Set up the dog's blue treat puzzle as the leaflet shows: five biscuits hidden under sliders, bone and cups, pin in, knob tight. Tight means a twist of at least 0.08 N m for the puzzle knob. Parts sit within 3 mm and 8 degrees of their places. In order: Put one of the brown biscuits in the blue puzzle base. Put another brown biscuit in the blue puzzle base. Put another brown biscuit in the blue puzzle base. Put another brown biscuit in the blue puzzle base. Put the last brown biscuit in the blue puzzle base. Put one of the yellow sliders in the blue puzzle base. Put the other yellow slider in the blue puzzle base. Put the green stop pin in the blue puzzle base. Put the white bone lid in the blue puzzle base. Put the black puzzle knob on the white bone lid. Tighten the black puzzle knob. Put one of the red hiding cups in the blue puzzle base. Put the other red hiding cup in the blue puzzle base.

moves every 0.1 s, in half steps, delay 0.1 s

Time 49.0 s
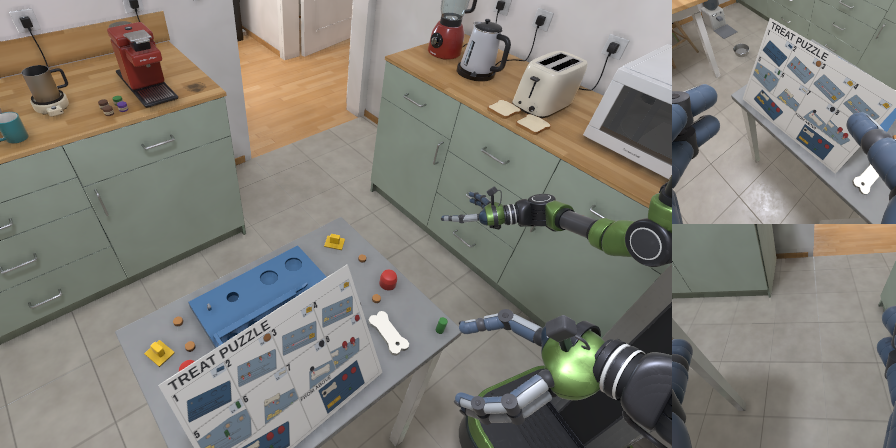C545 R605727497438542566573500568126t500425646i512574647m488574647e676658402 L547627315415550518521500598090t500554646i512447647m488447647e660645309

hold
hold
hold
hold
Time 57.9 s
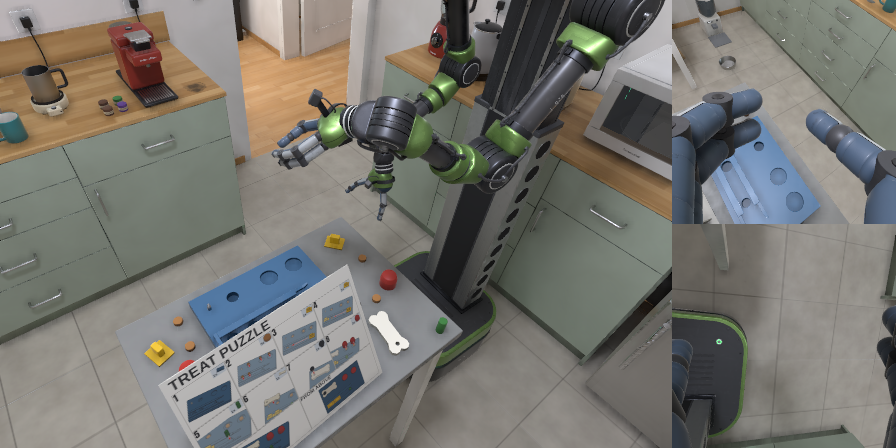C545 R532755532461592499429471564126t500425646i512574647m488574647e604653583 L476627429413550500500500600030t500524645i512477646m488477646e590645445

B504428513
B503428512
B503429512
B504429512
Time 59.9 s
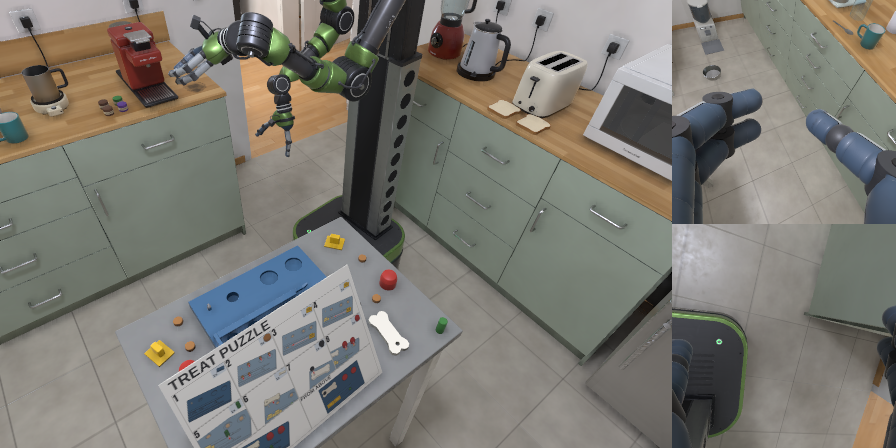C545 R444755616462592493419471552126t500425646i512574647m488574647e506653679 L405627506415550486484500599030t500524645i512477646m488477646e514645540

B501464507
B501467506
B501470505
B502473504
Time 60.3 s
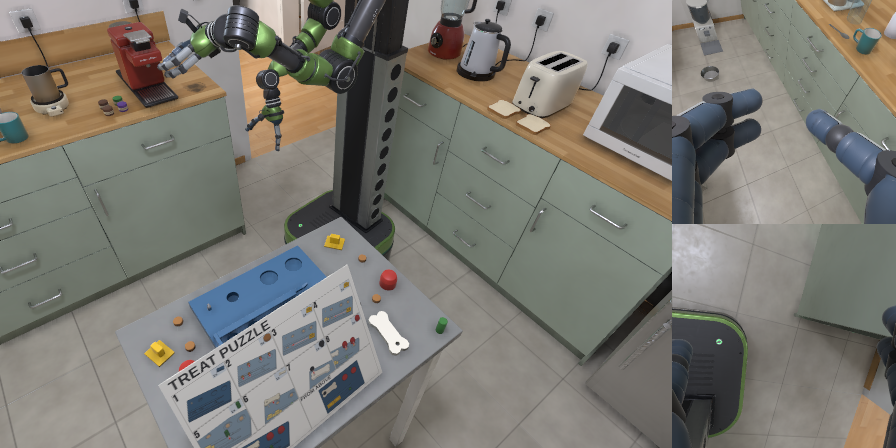C545 R433755625462592492418471550126t500425646i512574647m488574647e494653689 L396627514415550484482500598030t500524645i512477646m488477646e504645551

B501476504
B501480504
B501483503
B501486502
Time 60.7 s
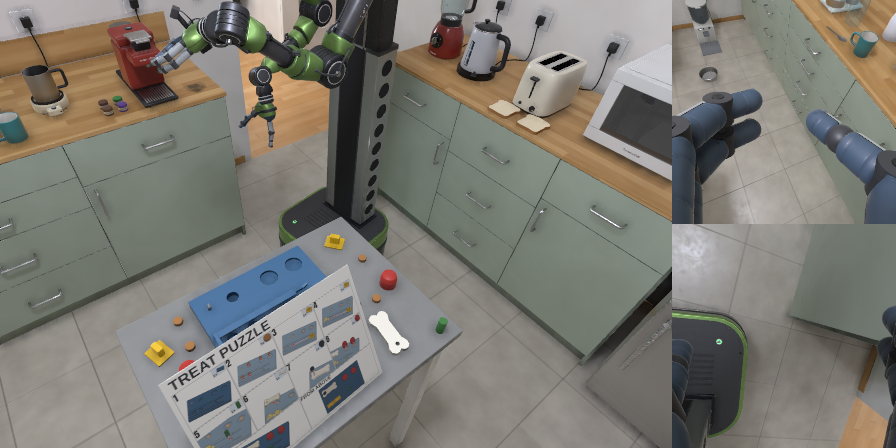C545 R426755630462592492418471549126t500425646i512574647m488574647e485653696 L390627519415550483481500598030t500524645i512477646m488477646e497645557

B500490502
B500493502
hold
hold
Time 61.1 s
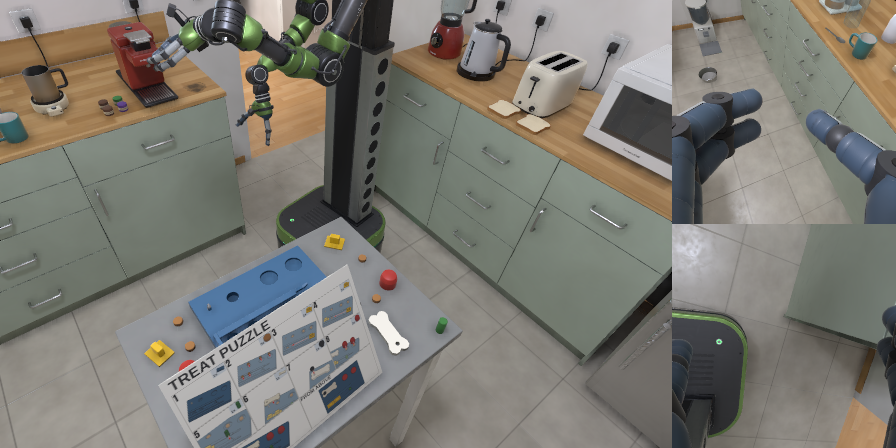C545 R423755633462592491418471549126t500425646i512574647m488574647e481653699 L388627521415550483480500598030t500524645i512477646m488477646e494645561

hold
hold
hold
hold
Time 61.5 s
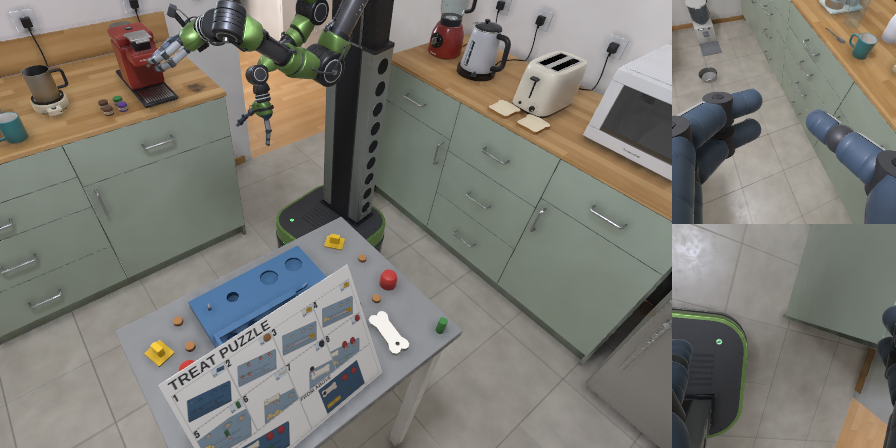C545 R423755632462592492418471549126t500425646i512574647m488574647e481653699 L388627520415550483480500598030t500524645i512477646m488477646e494645561

hold
B502500501
B506499505
B513498510
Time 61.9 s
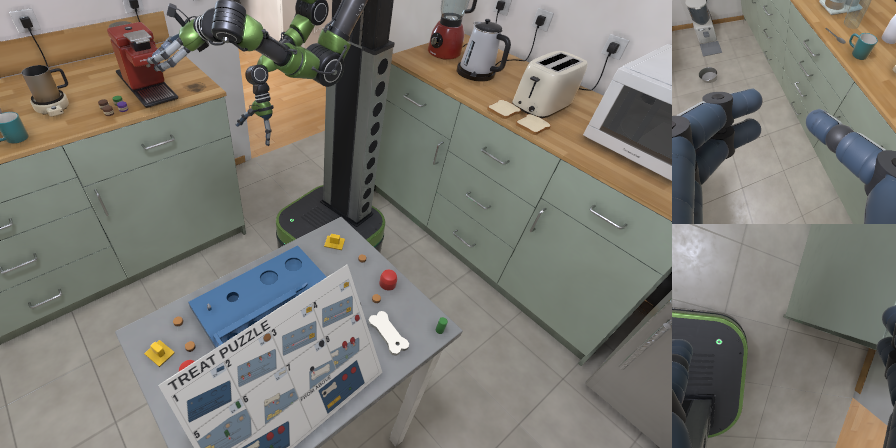C545 R423755632462592491418471548126t500425646i512574647m488574647e481653699 L388627520415550482480500598030t500524645i512477646m488477646e494645560

B520497514
B527496518
B533495523
B538494527
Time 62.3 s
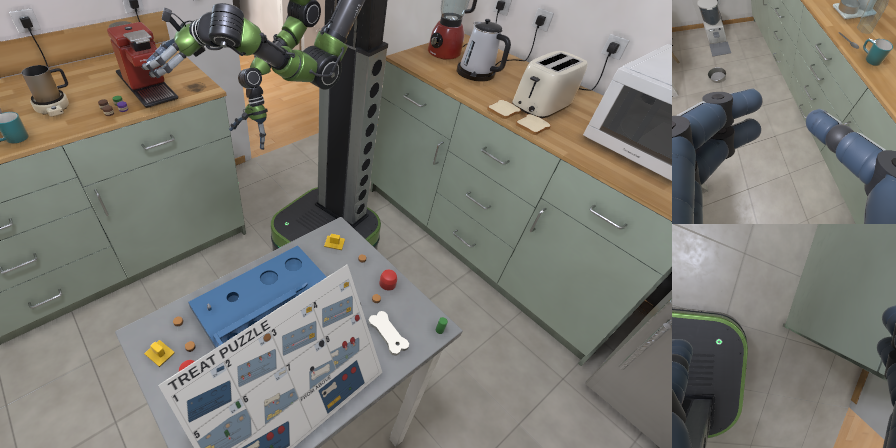C545 R416754622463592490415471545126t500425646i512574647m488574647e473653692 L387627509416550479475500597030t500524645i512477646m488477646e491645555

B543493531
B548493534
B552493537
B555493539
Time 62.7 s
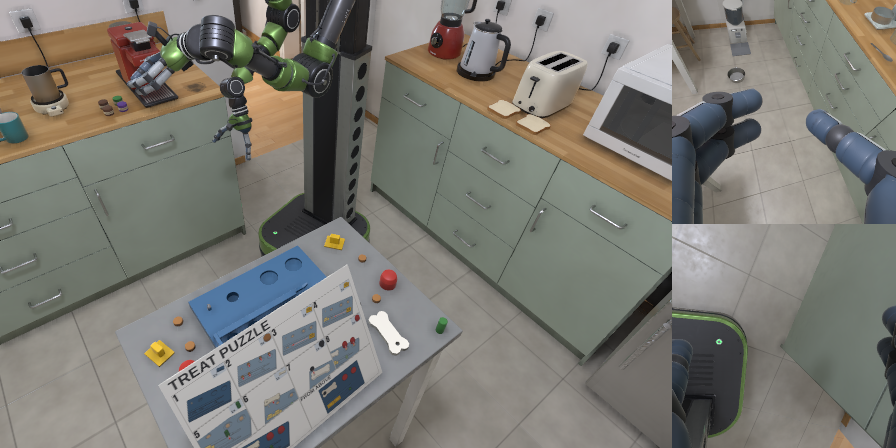C545 R404755602464592486412471536126t500425646i512574647m488574647e454653678 L385627486418550471466500594030t500524645i512477646m488477646e486645542

B558493542
B560493543
B562492544
B562492544
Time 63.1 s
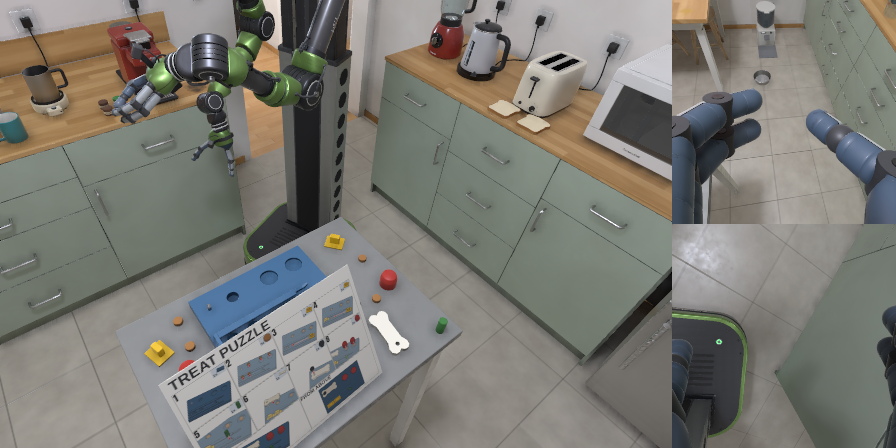C545 R391755572466592482408471525126t500425646i512574647m488574647e433653655 L387627455423550461455500589030t500524645i512477646m488477646e480645524

B562492544
B560492543
B559492542
B556493540
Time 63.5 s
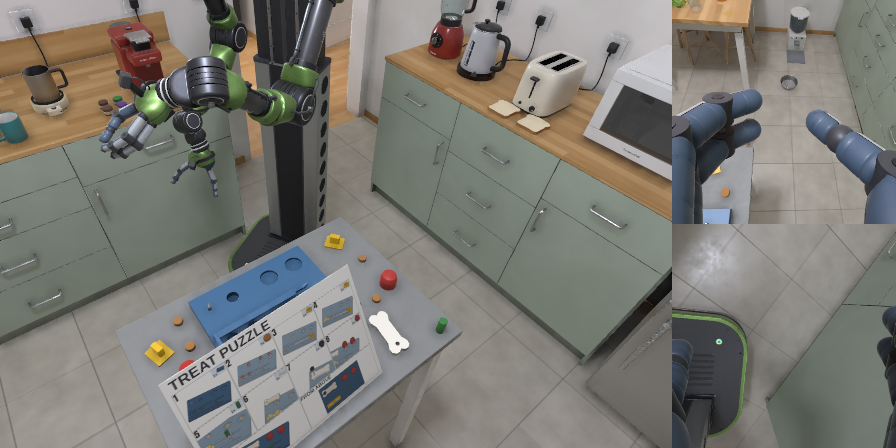C545 R382755541469592478405471513126t500425646i512574647m488574647e412653628 L393627424428550451444500583030t500524645i512477646m488477646e476645504

B553493538
B549493535
B545493532
B540494528
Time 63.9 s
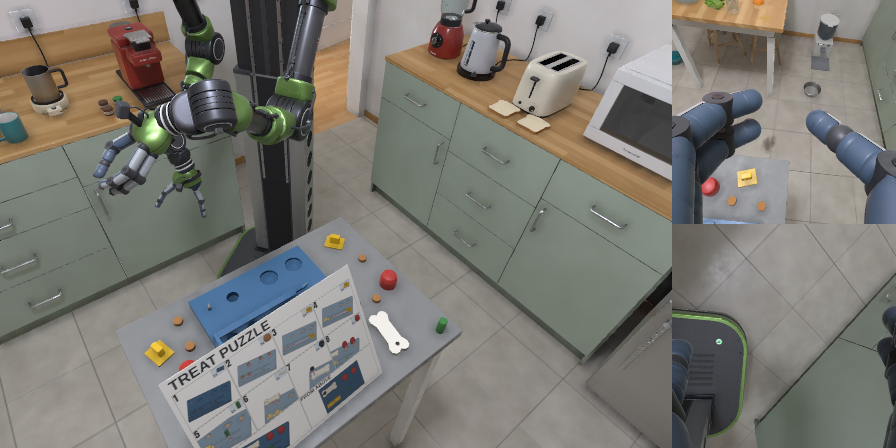C545 R377755513471592474404471502126t500425646i512574647m488574647e397653602 L401627398434550444435500576030t500524645i512477646m488477646e475646487

B535495525
B529496521
B522497516
B515498511
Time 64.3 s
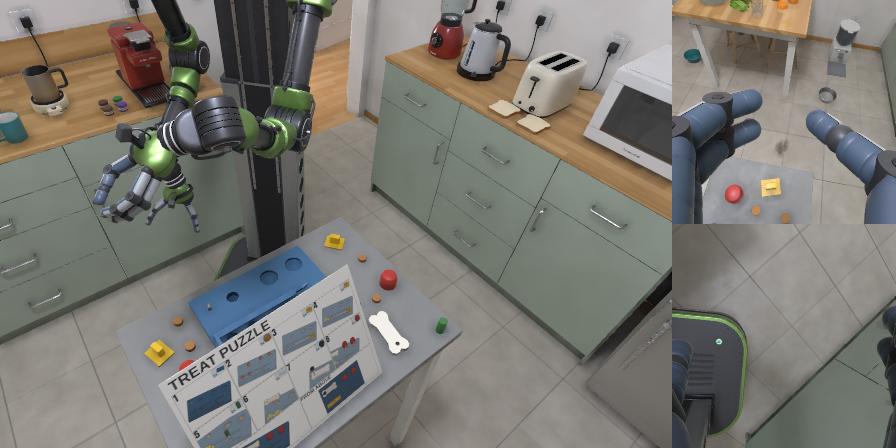C545 R376755495473592472404471496126t500425646i512574647m488574647e389653584 L408628382438550439430500571030t500524645i512477646m488477646e475646475

B509498506
hold
hold
hold
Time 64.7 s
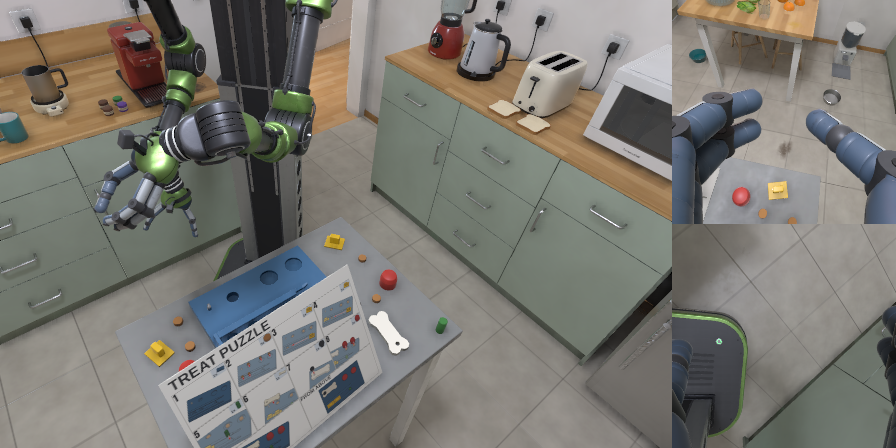C545 R376755491473592472405471494126t500425646i512574647m488574647e387653579 L410627379439550438429500570030t500524645i512477646m488477646e475646472

hold
hold
L499528504499498498500
L499558513500496494500
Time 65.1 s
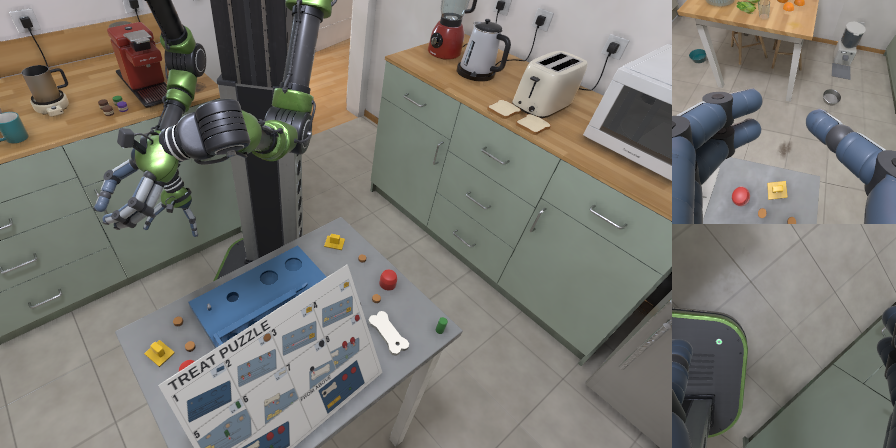C545 R376755491473592472405471494126t500425646i512574647m488574647e387653579 L410628379440550438428500570030t500524645i512477646m488477646e475646472

L497594526500494492500
L497614532499494490500
L497628532499494488500
L497634532501494487500
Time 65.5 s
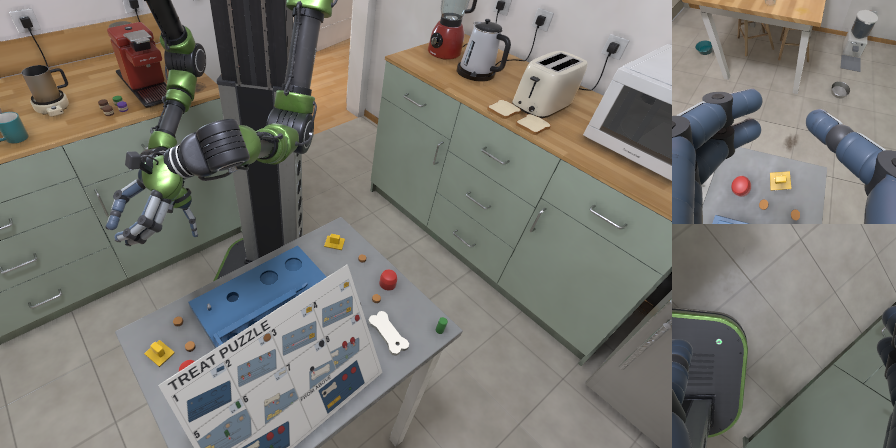C545 R376755491473592472405471494126t500425646i512574647m488574647e387653579 L409643382444553436427504568030t500524645i512477646m488477646e476650479

L498636530501492487500
L497636532501492487500
L497636532501492487500
L497636532501492487500
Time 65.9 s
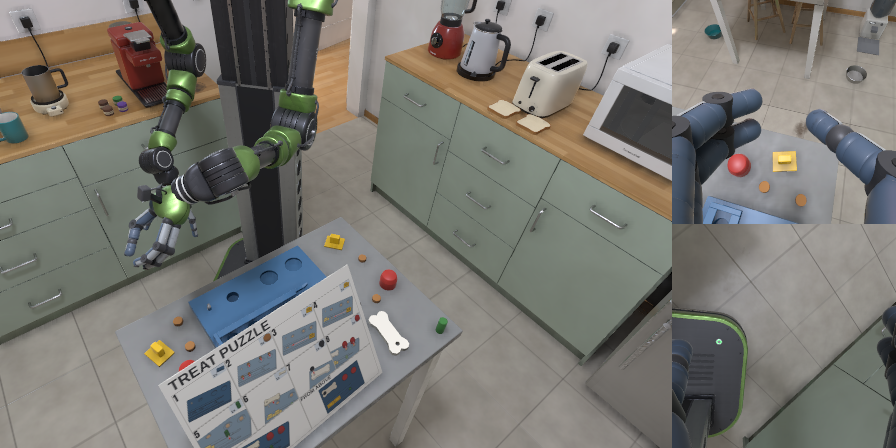C545 R376755491473592472405471494126t500425646i512574647m488574647e387653579 L409666387451557434424509565030t500524645i512477646m488477646e478655490

L497636532499492488500
L499636532498492486500
L497636532500492485500
L499636532501492487500
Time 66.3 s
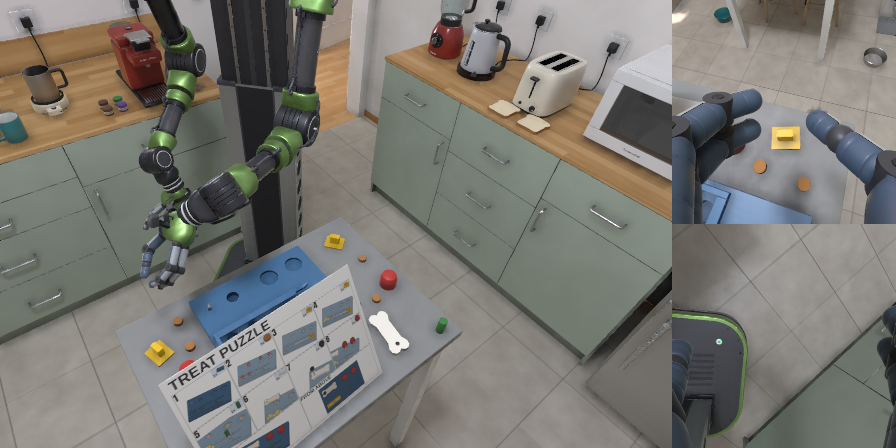C545 R376755491473592472405471494126t500425646i512574647m488574647e387653579 L408690392458560432422515561030t500524645i512477646m488477646e479658498

L496634530501492487500
L499636532501492487500
L497632532501492487500
L498626530499494488500
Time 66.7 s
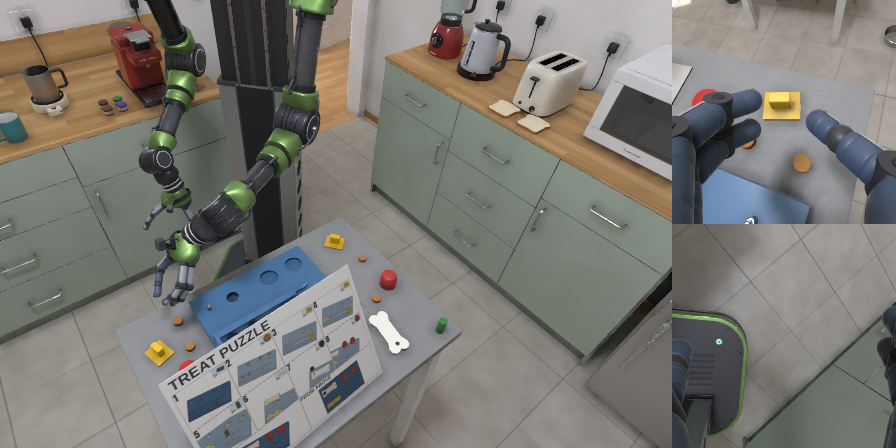C545 R376755491473592472405471494126t500425646i512574647m488574647e387653578 L408713396466563430421521557030t500524645i512477646m488477646e479659501

L498606523500496492500
L500582516500496494500
L501548510
hold
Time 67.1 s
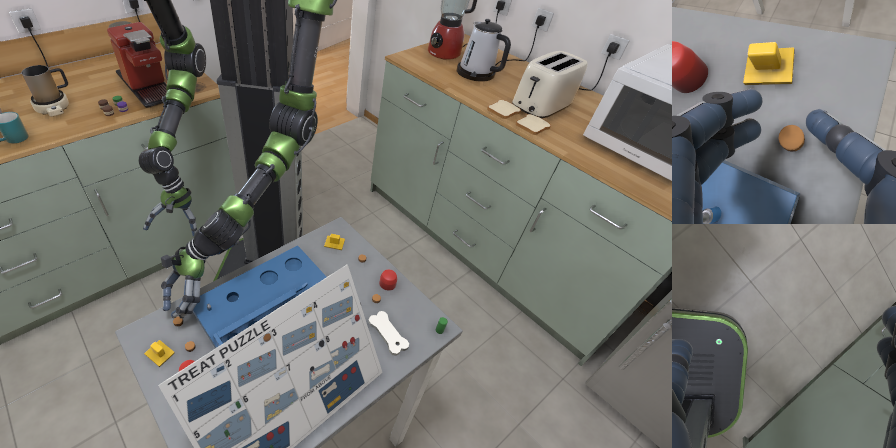C545 R376755491473592472405471494126t500425646i512574647m488574647e387653578 L407732400472564429420525555030t500524645i512477646m488477646e476658499

hold
hold
hold
L499518498
L501536496
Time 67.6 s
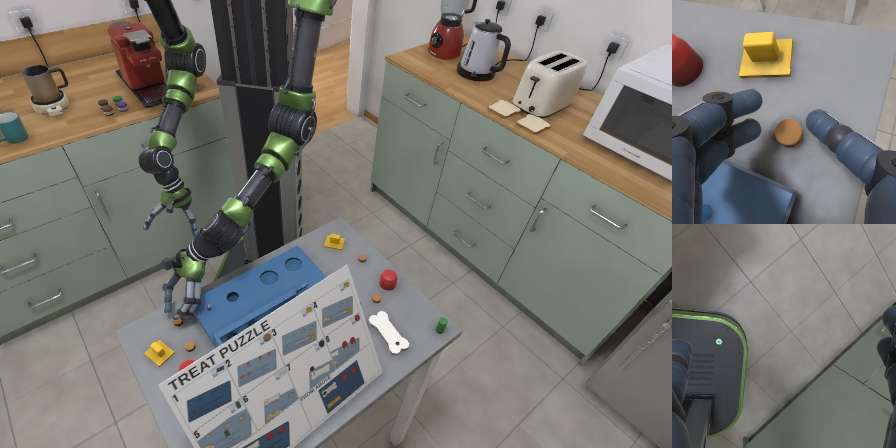C545 R376755491473592472405471494126t500425646i512574647m488574647e387653579 L407732400472565429420525555030t500524645i512477646m488477646e476658499

L501546496
L501542496t500496500i500504500m500504500
L500528500i500505500m500505500
L501514502t500496500
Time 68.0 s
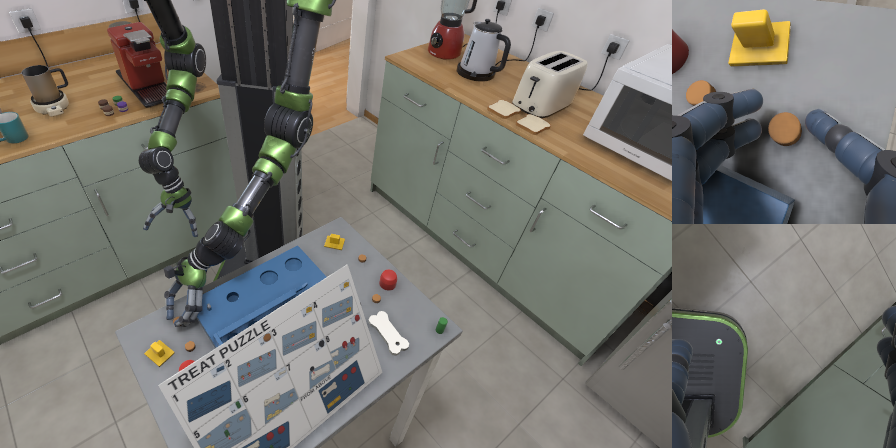C545 R376755491473592472405471494126t500425646i512574647m488574647e387653578 L407739399472564429420525555027t500522645i512478646m488478646e474656495

Lt500496500i500505500m500505500
Lt500497501i500505500m500505500
L505508503t500497501
Lt500499500i500501500m500501500
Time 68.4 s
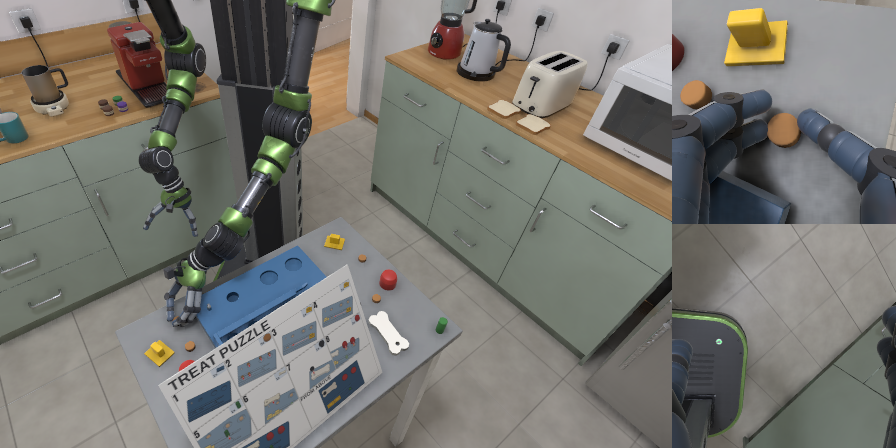C545 R376755491474592472405471494126t500425646i512574647m488574647e387653578 L407740399471564429420525555018t500518645i512484646m488483647e473656494

Lt500497498i500502499m500504498
Lt500493497i500504498m500507497
L507494502t500493497i500505498
L507470504t500493498m500508498
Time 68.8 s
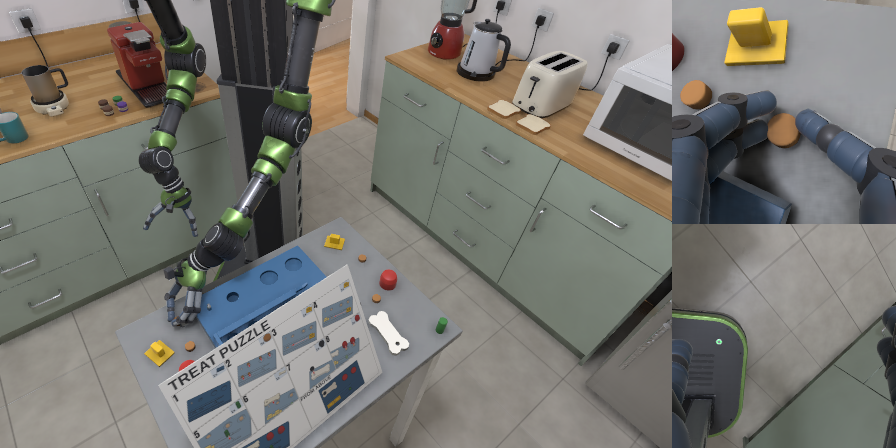C545 R376755491473592472405471494126t500425646i512574647m488574647e387653578 L407740399471564429420525555014t500516644i512487645m488483646e473656494

L520440511500496500500i500503499
L535416519500492500500t500497499i500499500m500507498
L559414533500486500500t500500501i500497501m500506498
L581422544498480501500i500497501m500507498
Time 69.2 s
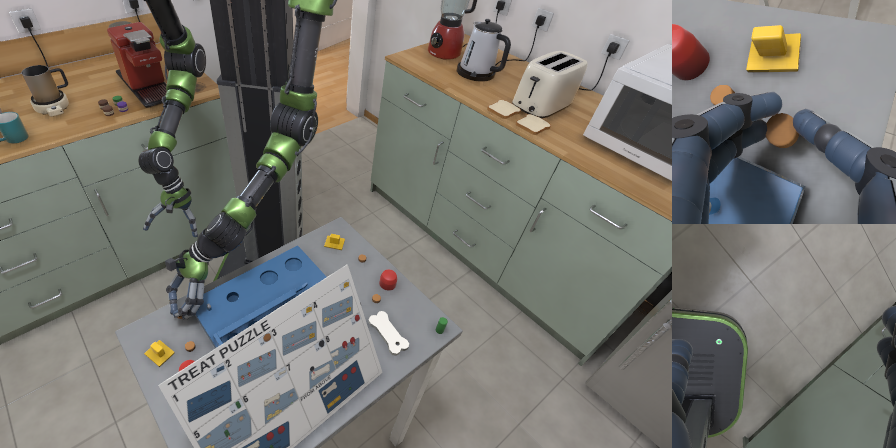C545 R376755491474592472405471494126t500425646i512574647m488574647e387653579 L411731401473565429419525553012t500515644i512489644m488482647e477658500

L600440551498474501500t500498500i500499501
L611460554498470501500t500495498i500501500
L608484553500472500500t500493497i500502499m500506498
L599508549500474500500t500492497i500503499m500507498
